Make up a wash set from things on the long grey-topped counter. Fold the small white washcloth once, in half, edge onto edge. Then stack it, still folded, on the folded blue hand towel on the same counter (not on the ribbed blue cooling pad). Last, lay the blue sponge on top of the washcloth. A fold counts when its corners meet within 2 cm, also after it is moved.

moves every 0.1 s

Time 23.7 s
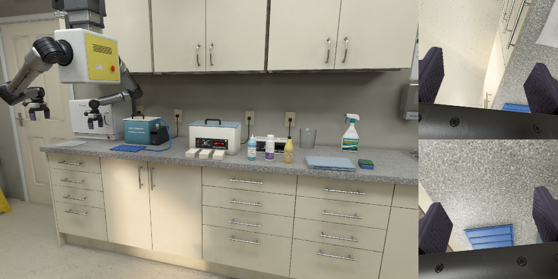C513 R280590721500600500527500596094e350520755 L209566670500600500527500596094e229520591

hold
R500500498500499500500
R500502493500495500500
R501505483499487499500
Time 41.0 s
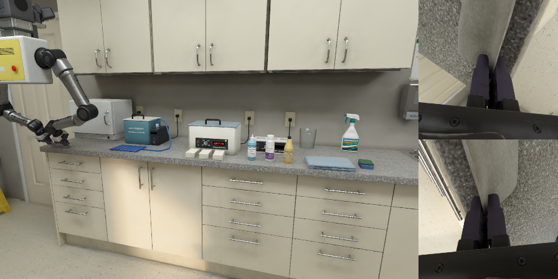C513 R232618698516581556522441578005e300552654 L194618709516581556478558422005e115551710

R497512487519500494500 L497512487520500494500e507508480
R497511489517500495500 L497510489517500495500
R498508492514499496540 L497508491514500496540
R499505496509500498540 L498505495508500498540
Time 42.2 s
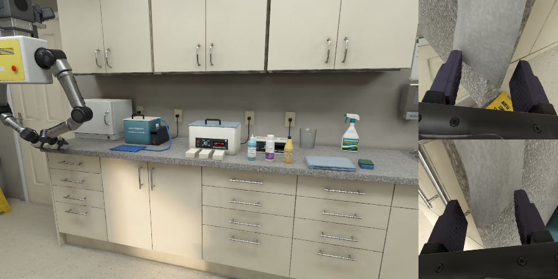C513 R231623694521564574518424562056e293555649 L193623704521565573482576438056e118555701

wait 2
R500500500500500500460 L499500500500500500460
R500500500500500500460 L500500500500500500460
R500500500500500500460 L500500500500500500460
hold
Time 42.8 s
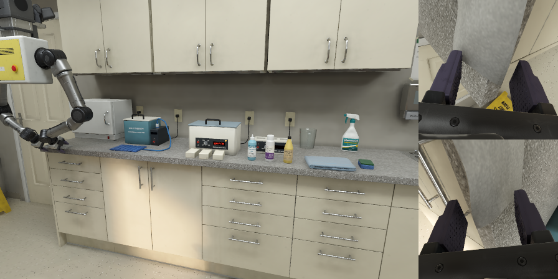C513 R231623694521564574518424562055e293555649 L193623704521565573482576438056e118555701

R500500500500500500460
R500500500500500500460 L500500500500500500460
R500500500500500500464 L500500500500500500462
hold
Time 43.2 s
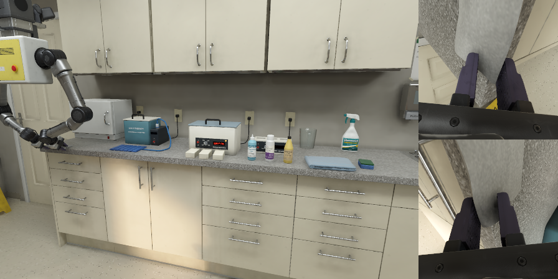C513 R231623694521564574518424562019e293555649 L193623704521565573482576438020e118554701

hold
R500500500
hold
hold
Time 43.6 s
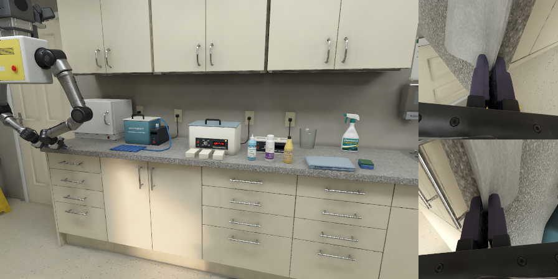C513 R231622694521564574518423562006e293555649 L193623704521565573482576438004e118554701

R501498501497500501500 L500496502497500501500
R502491504492500502500 L501490505492500502500
R502485508487500503500 L502485509487500504500
R503481510483500505500 L502481510484500505500
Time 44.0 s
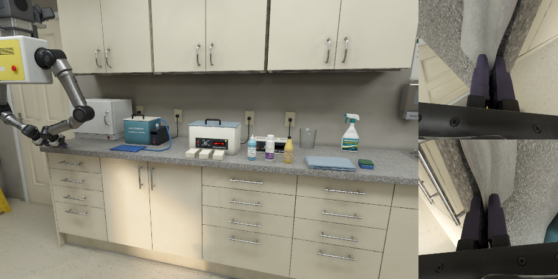C513 R232619695519572567519431569005e297554650 L194619706519572566480569430004e116553704

R504479512482500505500 L503479511483500505500
R504478513482500505500 L504478513482500505500e495491524
R504477514482500505500 L504477515482500505500e498490526
R504476515482500505500 L504477515482500505500e500490525
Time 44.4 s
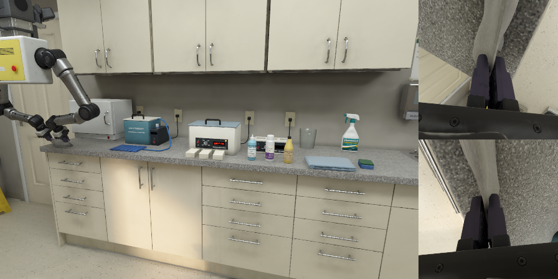C513 R233610700513588546524452585005e303550655 L195610712513588546476548416004e113549713

R505477517482500505500 L505478516482500505500
R505480519482501505500e509492526 L505480518482500505500
R506484522482500505500 L506483522482500505500
R507488526482500505500 L507488527482500506500
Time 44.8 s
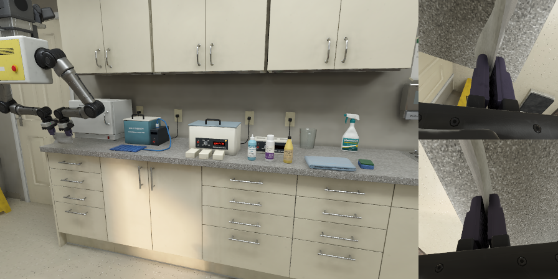C513 R235601708506597522527477594005e307547666 L197601719506597522473523406004e115545723

R508492527483500505500 L508492528483500505500
R507495526485500504500 L507495525485500504500
R505497518489500503500 L505497517489500503500
R502498508 L502499508494500502500
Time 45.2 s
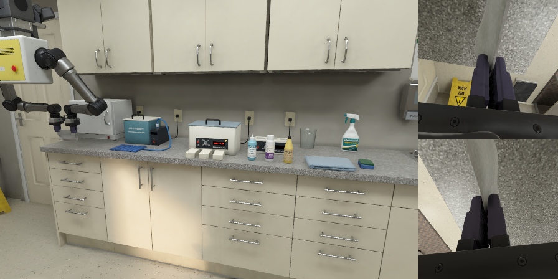C513 R238598719501600502527498596005e307544675 L200598730500600502472502404004e119542732

R501500500498500501500
hold
R500500500
hold
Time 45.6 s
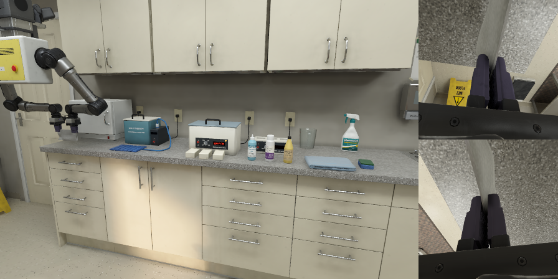C513 R239598719500600500527500596005e307544676 L200598730500600500472500404004e119542732

hold
hold
hold
hold
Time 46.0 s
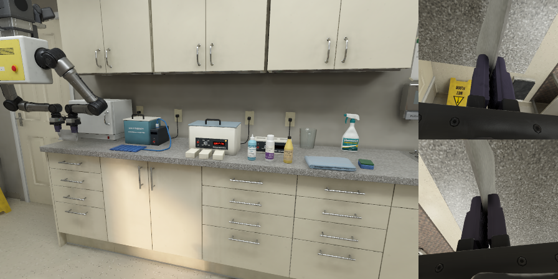C513 R238598719500600500527500596005e307544676 L200598730500600500472500404004e119542732

hold
hold
hold
hold
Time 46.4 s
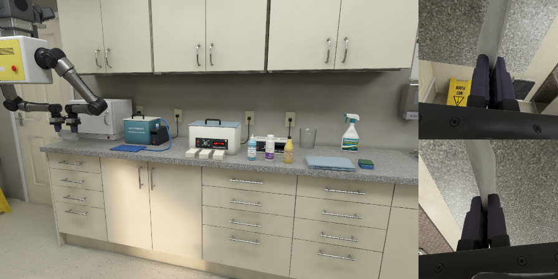C513 R238598719500600500527500596005e307544676 L200598730500600500472500404004e119542732

hold
hold
hold
hold
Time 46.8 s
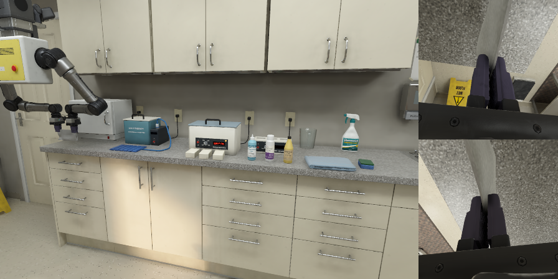C513 R238598719500600500527500596005e307544676 L200598730500600500472500404004e119542732

hold
hold
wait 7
R500502501505500499500 L501501502505500498500
R501503503510500497500 L501503504510500497500
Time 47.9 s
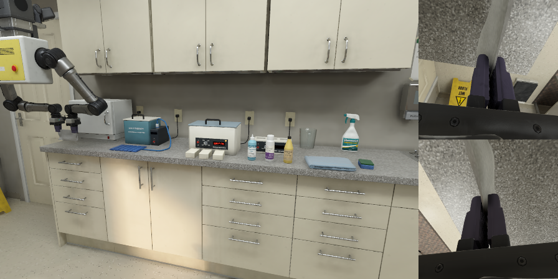C513 R239599720501600505527495596005e307544675 L201599731502600505472505404004e119542732

R501504504514500496500 L501505504514500496500
R502505506517500495500 L502504506517500495500
R502505507518500495500 L502504506518500495500
R502504507519500495500 L502504506519500495500
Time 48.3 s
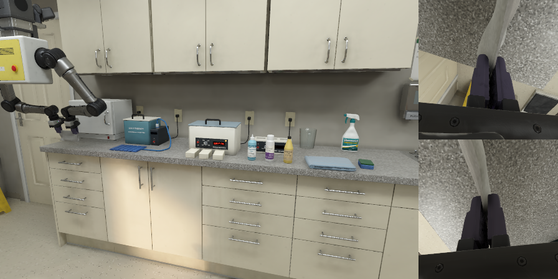C513 R239601722508596528526471592005e307545672 L201601733508596528473529408004e118543729

R502503507519500495500 L502504507519500495500
R502504506519500494500 L502503506519500494500
R502504506519501494500 L501503506519500494500
R502503505518500495500 L501503506518500495500
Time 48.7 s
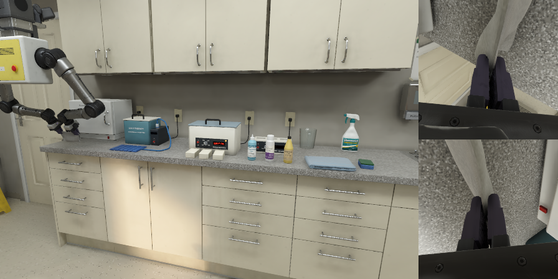C513 R240602725515584552523445581005e306547668 L202602736515584552477555419004e116545724

R502502506519500495500e496503494 L501503506518500495500e501504492
R502503506518500495500 L502502506518500495500e502504493
R501502505516500496500 L501502505516500495500e502504493
R500501503512500496500 L501502503513500496500
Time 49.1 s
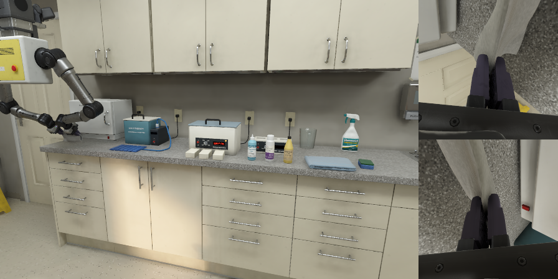C513 R241603727520568571519427565005e304548665 L203603738520568570481573435004e117547721

R500500502507500498500
R500500501503500499500 L500500501503500499500
R501500501
R501500500501500500500
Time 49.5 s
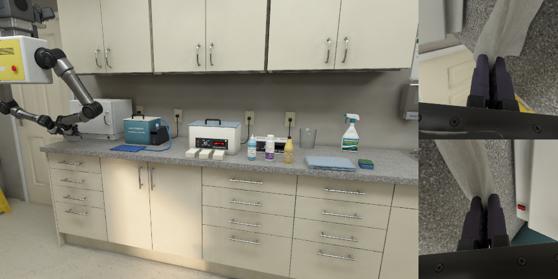C513 R241603727521565573518424562005e303549665 L203603738521565573482576438004e117548720

hold
R500500500
hold
L500500500501500500500
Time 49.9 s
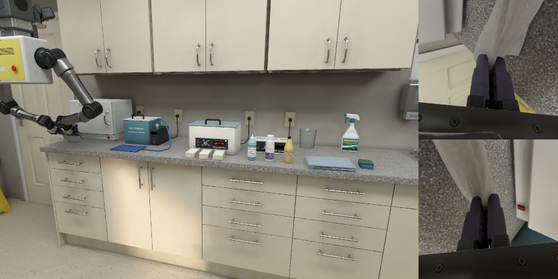C513 R241603727521564574518424562005e303549664 L203603738521565573482576438004e117548720

hold
hold
hold
hold
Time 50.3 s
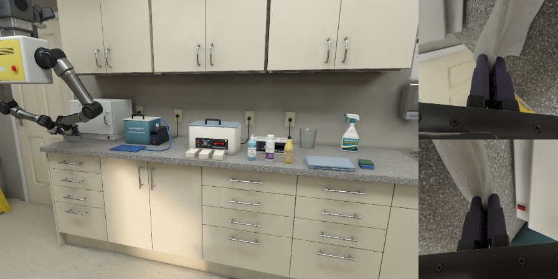C513 R241603727521565574518424562005e303549664 L203603738521564574482577438004e117548720

hold
hold
hold
R497505489 L497505489
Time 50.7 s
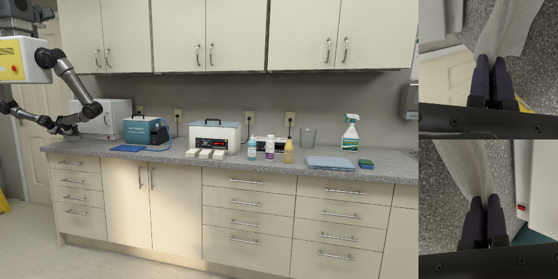C513 R241603727521565574518424562005e303549664 L203603738521564574482577438004e117548720

R494510478 L494510478
R492513469 L491513470
R492512470 L491511471
R492511472e494505487 L492511472e499505486
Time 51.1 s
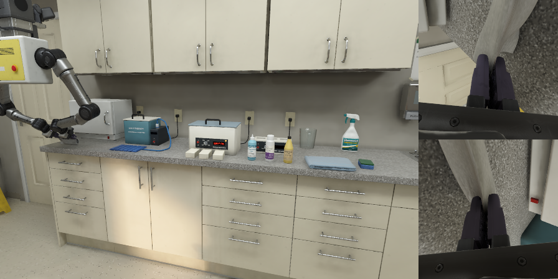C513 R237609715521565574518424562005e301551658 L199608726521564574482577438004e116550714

R491512471 L492512471
R492514472 L492514472
R492515473 L492516472
R493517474 L493517474
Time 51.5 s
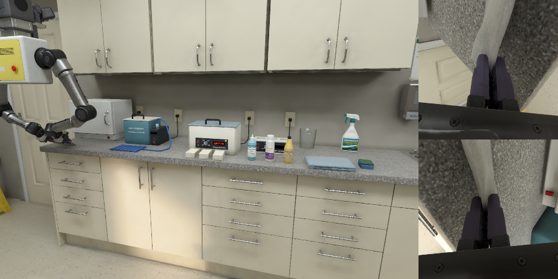C513 R234614703521564574518424562005e298553652 L196615714521564574482577438004e116552707

R493519475 L493519476
R493520476 L493520476
R494518479e489504493 L494518478e505504488
R497511487 L497511487
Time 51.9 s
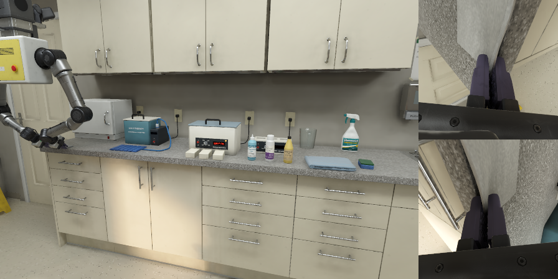C513 R231622694521564574518423562005e293555647 L193622705521564574482577438004e117554700

hold
hold
hold
R500501500499500500540 L500500500500500500540
R500501500499500500540 L500500500500500500540
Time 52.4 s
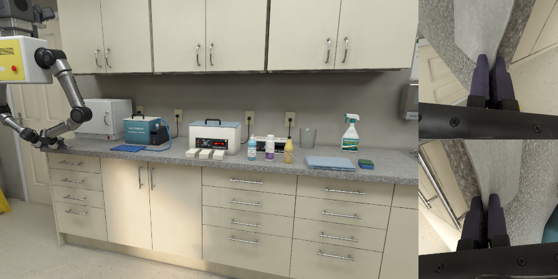C513 R231622694521564574518423562005e293555647 L193623705521564574482577438004e118555700

R500501500500500500540 L499500500500500500540
R500501500500500500540 L499500500500500500540
R500500500499500500540 L500500499500500500539
R500500500499500500540
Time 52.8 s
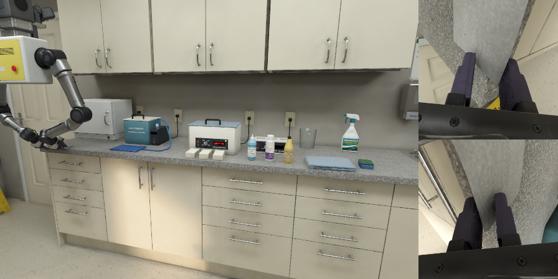C513 R231623693521564574517423562023e293555647 L193623704521564574482577438034e117555700

R501500500500500500533
hold
hold
hold
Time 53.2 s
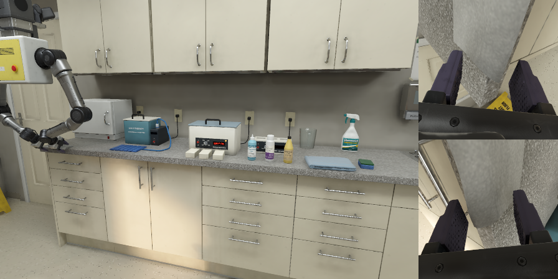C513 R231623693521564574517423562056e293555647 L193623704521564574482577438055e117555700

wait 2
R500500501500500500460 L500500500500500500460
R500500501500500500460 L500500500500500500460
R500500500500500500460 L500500501500500500460
L500500500500500500460
